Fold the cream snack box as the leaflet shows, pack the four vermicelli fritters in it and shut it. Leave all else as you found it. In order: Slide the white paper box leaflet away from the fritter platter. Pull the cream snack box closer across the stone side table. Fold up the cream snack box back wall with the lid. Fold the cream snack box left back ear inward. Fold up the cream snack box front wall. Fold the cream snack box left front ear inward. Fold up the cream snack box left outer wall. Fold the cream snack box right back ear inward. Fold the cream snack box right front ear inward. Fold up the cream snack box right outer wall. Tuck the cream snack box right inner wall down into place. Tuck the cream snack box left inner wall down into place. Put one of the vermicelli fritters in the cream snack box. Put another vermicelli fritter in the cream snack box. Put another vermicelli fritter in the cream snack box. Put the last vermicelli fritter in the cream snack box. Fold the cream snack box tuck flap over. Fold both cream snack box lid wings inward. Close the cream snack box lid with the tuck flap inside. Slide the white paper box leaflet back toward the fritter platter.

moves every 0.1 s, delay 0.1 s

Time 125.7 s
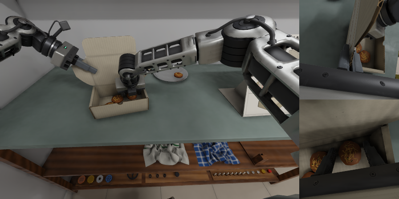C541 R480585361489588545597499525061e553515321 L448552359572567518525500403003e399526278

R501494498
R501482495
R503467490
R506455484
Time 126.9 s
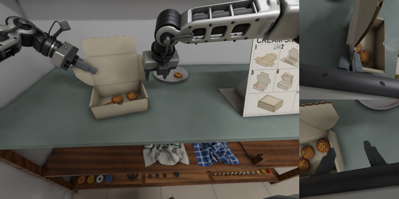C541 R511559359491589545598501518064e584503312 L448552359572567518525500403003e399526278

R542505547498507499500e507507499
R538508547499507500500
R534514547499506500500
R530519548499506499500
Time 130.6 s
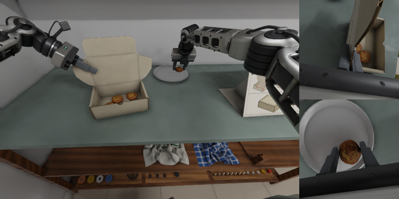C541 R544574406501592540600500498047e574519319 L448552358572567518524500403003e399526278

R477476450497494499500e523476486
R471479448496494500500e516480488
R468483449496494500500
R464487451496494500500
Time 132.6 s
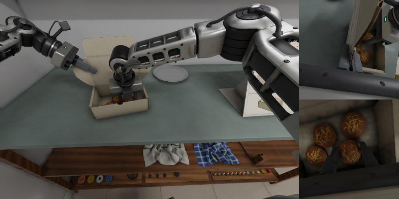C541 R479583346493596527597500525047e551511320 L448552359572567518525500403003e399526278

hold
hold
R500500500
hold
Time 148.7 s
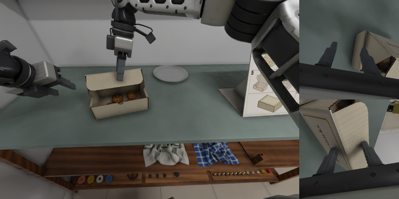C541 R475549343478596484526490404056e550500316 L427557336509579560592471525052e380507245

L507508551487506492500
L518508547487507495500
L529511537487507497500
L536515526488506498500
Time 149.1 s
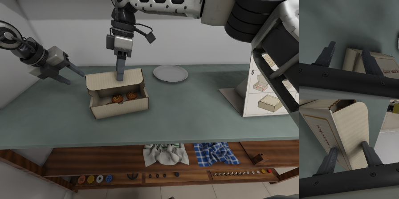C541 R475549343478596484526490404056e550500316 L427560358527585545588459524059e390510265

L542519519489505500500
L545522516490504502500
L543521512491503501500
L538518508492503500500
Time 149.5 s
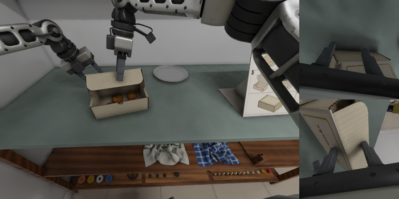C541 R475549343478596484526490404056e550500316 L444567368531591527589463524059e408515283

L532514502492503499500
L528512495493503498500
L517508495496502499500
L506503498
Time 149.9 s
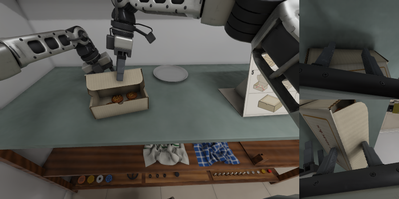C541 R475549343478596484526490404056e549500316 L459574369533593515590464525059e423519291

hold
hold
R500505500509500502494 L500500495498501499500
R501509499519500505489 L501500491497501499500
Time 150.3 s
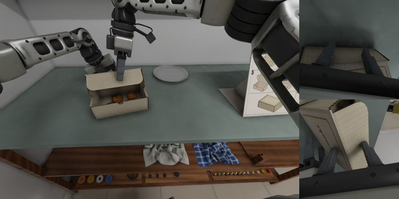C541 R475549343478596484526490404056e550500316 L460575368533593513590464525059e424520291

R501511499523500506500e527483493 L502500492
R500511500521500506495e521484492 L501500497499500500500
R499507501513500504500
R500503500504500501497 L500501500
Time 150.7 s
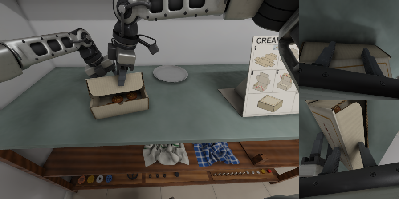C541 R475553343470594513526521406041e560494314 L461575366534593510590464525059e422520291

R500501501
R500502501502500500500
R500507501510500503500
R500512499518500505500
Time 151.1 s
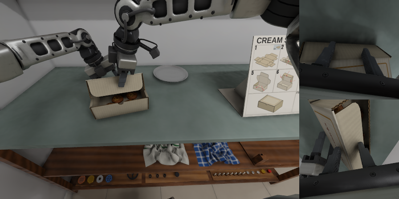C541 R475554343469593518526527407039e561493313 L461575366534593510590464525059e422520291

R501514497519500505500
R501513496516500504500
R502513495511500503500
R502513494506499502500
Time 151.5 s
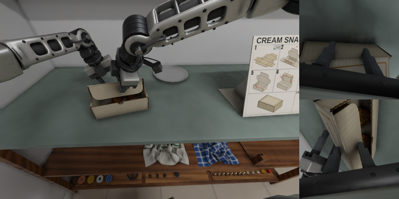C541 R475559341462583541523551417039e563488310 L461575366534593510590464525059e422520291

R502513494
R502513495498500499500e496502501
R501508497497501499490
hold
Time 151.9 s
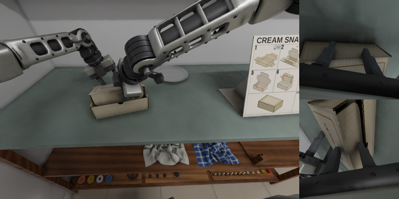C541 R476564339460580545523556420040e562488310 L461575366534593510590464525059e422520291

R500502499499500499507
hold
R500501500
hold
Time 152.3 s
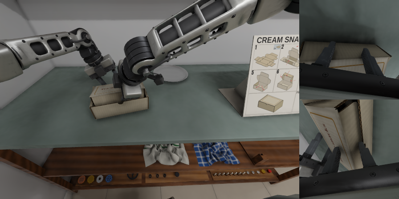C541 R476564338461581544523555419041e562488310 L461575366534593510590464525059e422520291

hold
R501501499488500497507e505514508
R502501496477500494513
R502505493477499494500
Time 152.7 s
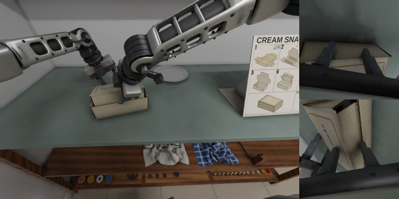C541 R476564338463585538524548416048e563490312 L461575366534593510590464525059e422520291

R501508492483499495500
R501512493485500496500
R501513495486500496500
R501513497490500497500
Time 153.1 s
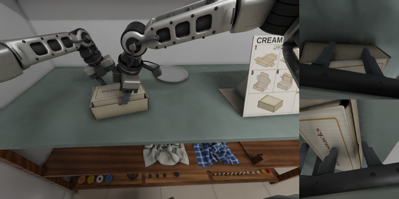C541 R477567336470595512527521406054e562497315 L461575366534593510590464525059e422520291

R500511498495500498500
R500507499498500499500
R500504499
hold
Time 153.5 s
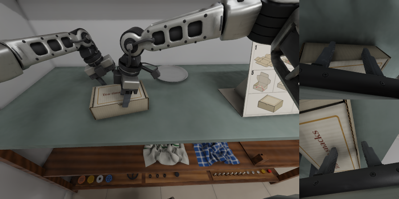C541 R477571335472596503527511404054e560501317 L461575366534593510590464525059e422520291

hold
R502494499 L497495505
R504483500 L492488510501501499500
R507476501 L485475511508504497500
R512475501500500500506 L479463510515507494494
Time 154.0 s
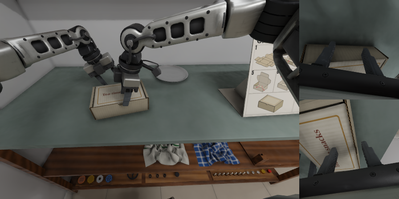C541 R478567335473596503527510404054e561500316 L459572368535593510590464524059e424520291

R520474501 L478455507524510491500
R530474502500500500507 L485453503530513488496
R542474502 L493456500531515487500
R551474501500500500511 L499460499531515487497e465512475
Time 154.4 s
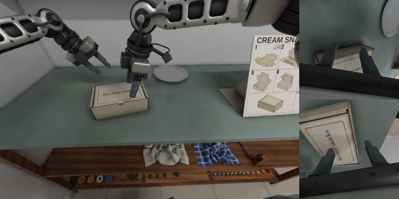C541 R487556336472596503527511404067e571496313 L451554371549580533586449496050e407516282

R560474502e550498477 L502466497531514487500e471519477
R568473502499500499512e553502472 L502471495531514487500e477526481
R577472502e555510468 L502480495524511490500e486526487
R577475501e550515467 L502489496516507493500e493520493
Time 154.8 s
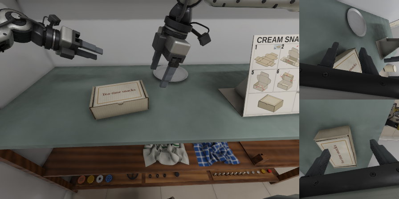C541 R512544336472596503527511404090e593495304 L451538369571548551570446453047e394523272

R550485500e529510479 L502495498508504496500
R517495500
R501500501500500499500
L500501500500500500500
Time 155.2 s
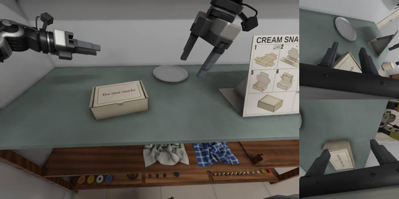C541 R534537336472596502527510404090e606500294 L451535368578535552563450440047e392529271

hold
B500500499
B499500494
B498500483
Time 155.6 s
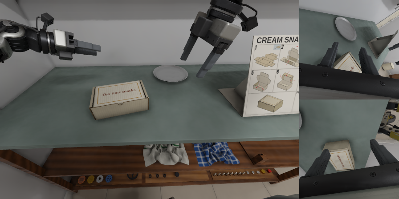C541 R534537337473596502527510404090e606500294 L452535368578535552563450440047e392529270

B497500471
R501500500 L502500500 B496500459
B494500449
L502500500 B493501441
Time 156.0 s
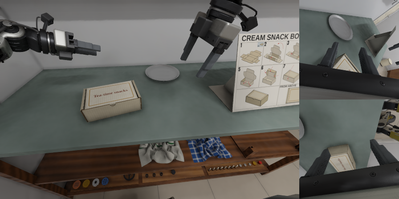C541 R534537337473596502527510404090e606500294 L452535368578535552563450440047e392529270

R501499499 B493501434
B493500429
R501500500 B492500425
L501500500 B492501424
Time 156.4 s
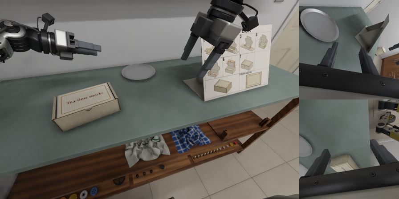C541 R534537336473596503527510404090e607500294 L452536368578535552563450440047e392529271

B492501424
B492500427
B492500432
R500500500 B493501438
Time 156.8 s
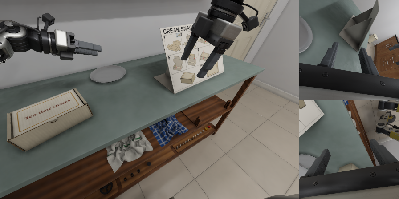C541 R534537336473596503527510404090e607500294 L452536368578535552563450440047e392529271

B494501446
B496500456
L499500500 B497500467
R499500501 B498500478
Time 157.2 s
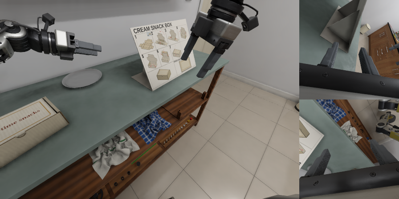C541 R534537336472596503527510404090e607500294 L452536368578535552563450440047e392529271

B499500490
R498500500 L498500499
L498500500
hold
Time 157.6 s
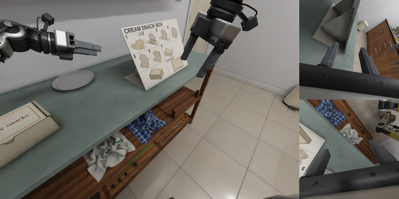C541 R534537337473596503527510404090e606500294 L452536368578535552563450440047e392529270

hold
L518507511
L536515522
L542518525
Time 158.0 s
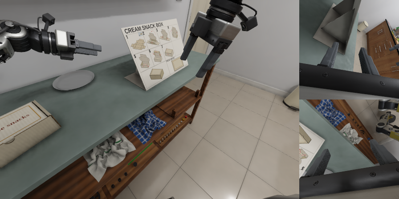C541 R534537337473596503527510404090e606500295 L454536370578535552563450440047e394529273

L537516523
L532514520500500500500
L530512519500500500494
L528511518
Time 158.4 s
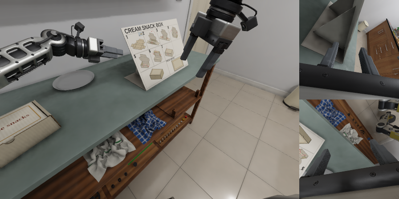C541 R534537337473596503527510404090e606500295 L471544380578535552562450440047e406532283

L526511517500500500493
L524511516
L521510514500500500491
L516507510
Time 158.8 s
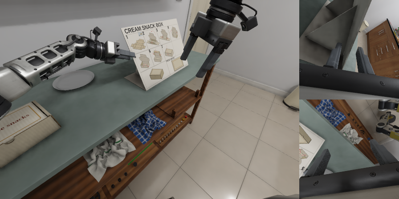C541 R534537337473596503527510404090e606500294 L482549388578535551562450440033e420534290

L510505507
L505502504
hold
hold
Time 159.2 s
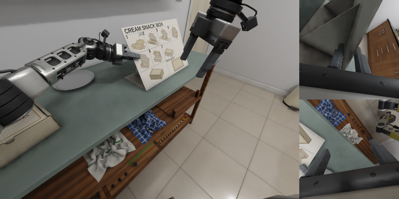C541 R534537337473596503527510404090e606500294 L488551391578535551562450440024e428534293

L499500500500500500476
hold
hold
hold
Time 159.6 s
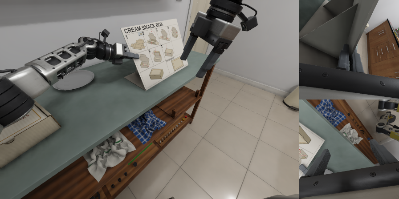C541 R534537337473596503527510404090e606500295 L488551391578535551562450440002e428534293

hold
hold
L493501494
L487501488
L482501482
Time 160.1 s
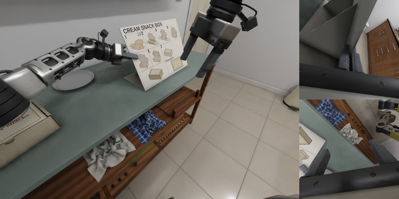C541 R534537337473596502527510404090e606500294 L486551389578535552562450440003e425534292

L479501479
L476501475
L472501472
L468501468
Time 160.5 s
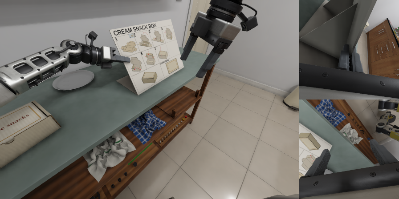C541 R534537337473596502527510404090e606500294 L477551380578535552562450440003e410536285

L466501466
L465501464e463497466
L464500464
L464500464
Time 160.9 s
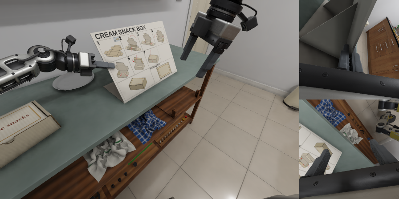C541 R534537337473596502527510404090e606500294 L462551365578535552562450440003e393536272

L465500464
L467500466
L469500468
L472500472
